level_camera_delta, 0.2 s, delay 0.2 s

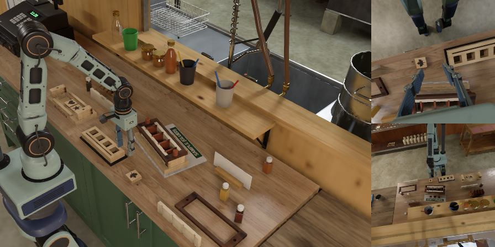R -200 1060 1202, -1 100 0, -70 -1 72, 60. Base. Camera 2103, 3 61 79, 100 -4 0

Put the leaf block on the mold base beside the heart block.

R534550457499511499500 B500500500
